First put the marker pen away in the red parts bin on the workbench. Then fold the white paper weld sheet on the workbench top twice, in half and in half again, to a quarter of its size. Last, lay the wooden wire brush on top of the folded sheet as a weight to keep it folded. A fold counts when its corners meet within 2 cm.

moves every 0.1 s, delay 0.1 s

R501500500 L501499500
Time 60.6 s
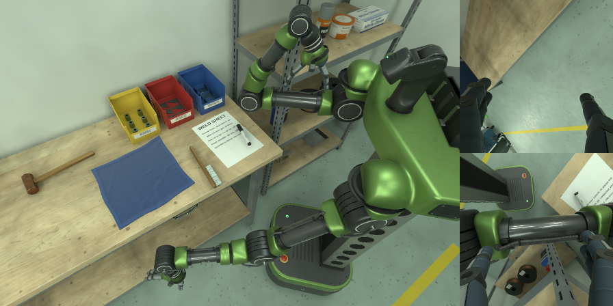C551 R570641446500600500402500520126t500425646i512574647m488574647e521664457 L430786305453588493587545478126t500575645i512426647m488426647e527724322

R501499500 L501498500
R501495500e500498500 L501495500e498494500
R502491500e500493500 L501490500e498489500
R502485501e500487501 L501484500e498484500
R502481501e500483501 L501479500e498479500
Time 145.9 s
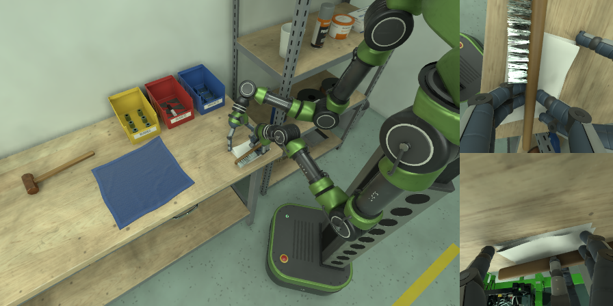C551 R513712435523587456590498544126t500428646i512571647m488571647e598674441 L525710427478595523436468570011t500506644i512478646m488478646e590675327

L499503501t500492496i500508497m500509497
Lt500499500i500500501m500501500
L500501500t500501500i500498500m500498500
Ri500495501 Lt500502499i500497500m500497500
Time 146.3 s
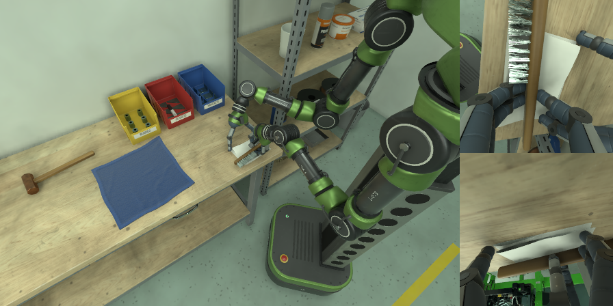C551 R513712435523587456590498544126t500428646i512571647m488571647e598674441 L525711428478595523436468570014t500508645i512477646m488477646e590675328

Lt500502499i500496500m500496500
Lt500511499i500492500m500492500
Lt500518500i500494500m500491500
Li500498500
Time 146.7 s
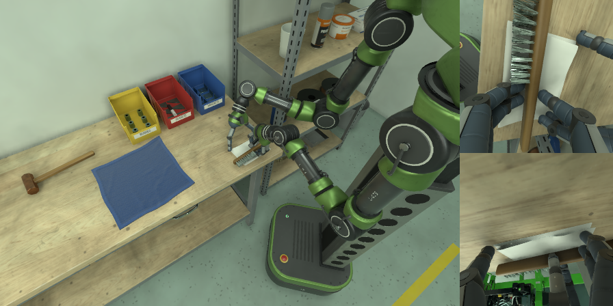C551 R513713435523586456590498544126t500428646i512571646m488571647e598674441 L525711428478595524436468570030t500519645i512472646m488472646e590675327

Lt500507501i500501501m500496501
Li500504501m500500501
Li500505501m500502501
Lt500499500i500505500m500503501
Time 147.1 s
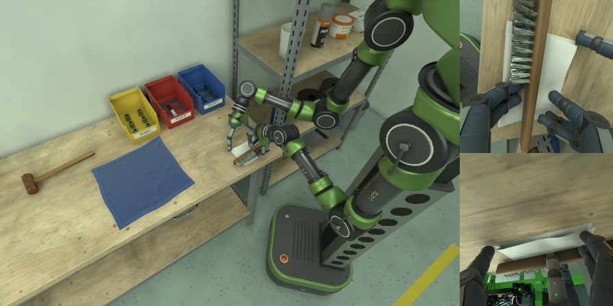C551 R513713435523586456590499544126t500428646i512571646m488571647e598674441 L525711428478595524436468570037t500526645i512473647m488471646e590675327

Ri500494502 Li500502500m500503501
Lm500503501
Li500499500m500503501
Lm500503500
Lm500503500
hold
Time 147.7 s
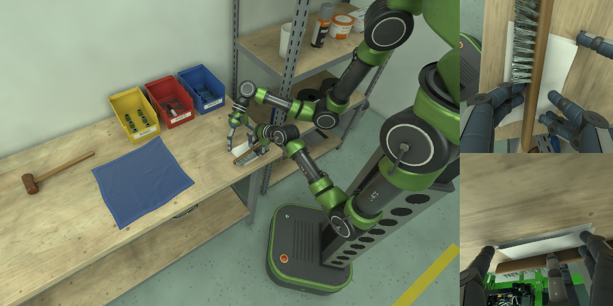C551 R513713435523587456590499544126t500428646i512571646m488571647e598674441 L525711427479595524436468570033t500526645i512476647m488475647e590675327

hold
L501499500
L503493500m500501499
R501500500 L506485499
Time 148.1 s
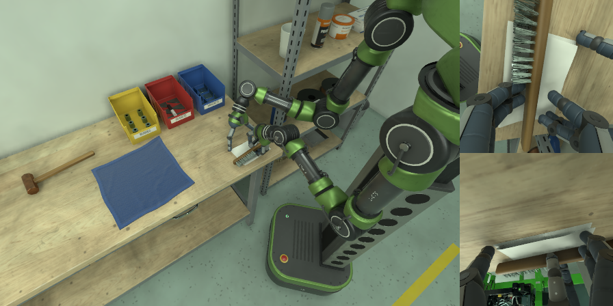C551 R513713435523586456590498544126t500428646i512571646m488571647e598674441 L525710428478595524436468570032t500526645i512476647m488477647e590675327

R500492502 L506475496500499501500m500499499
R497481505 L504467492500498500500t500503500i500496500m500495500
R492467512i500498501 L495461482500492500500
R488458518i500503499 L484458471500485500500t500503500i500497500
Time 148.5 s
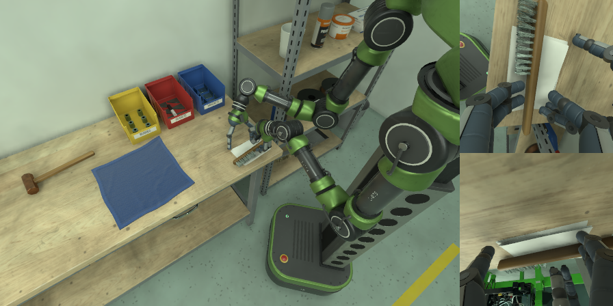C551 R512706437522586455590500544124t500428646i512567648m488571647e596674442 L525699424477595523433468567038t500528646i512473647m488473646e590675327

R487458520i500505499 L476457462500480500500
R489464517i500504499 L473457459500478500500m500499500
R493477511i500502499 L476463464500480500500
R497488505 L481471472500484500500
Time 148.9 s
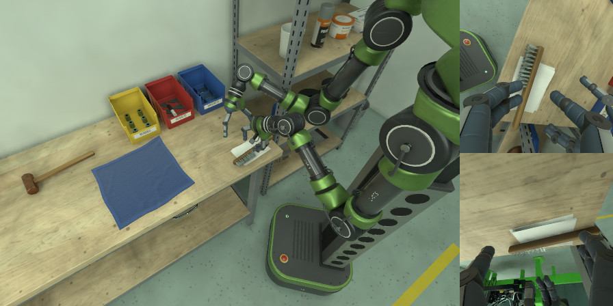C551 R508695443522586455590500544126t500428646i512570647m488571647e589672445 L516685411472595517419468549040t500529646i512472647m488472646e590675328

L488482483499490501500
hold
L499497496
hold
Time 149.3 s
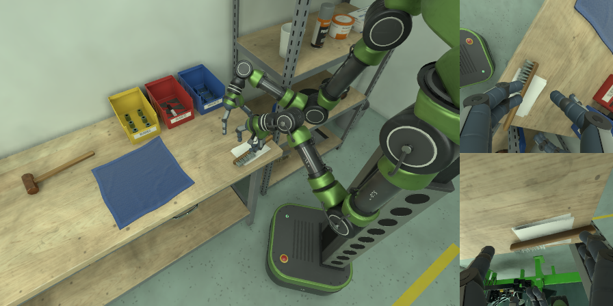C551 R508694443522586455590500544126t500428646i512571647m488571647e588672446 L514682408471595515416467544040t500529646i512472647m488472646e589675329

L501500499500500500500
hold
hold
hold
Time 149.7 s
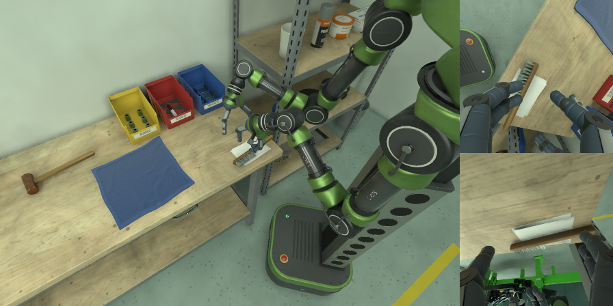C551 R508694443522586455590500544126t500428646i512571647m488571647e588672446 L514682408471595515416468544040t500529646i512472647m488472646e589675329

R500499499
hold
hold
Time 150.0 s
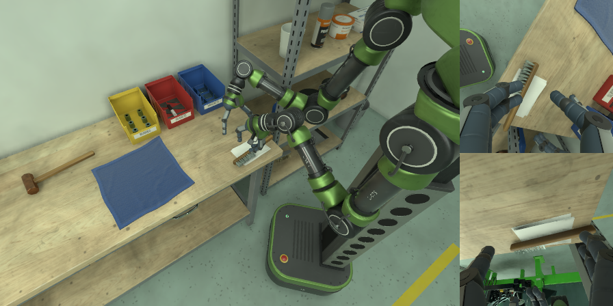C551 R508694443522586455590500544126t500428646i512571647m488571647e588672446 L514682408471595515416468544040t500529646i512472647m488472646e589675329

R501499500
hold
hold
R501499499
done
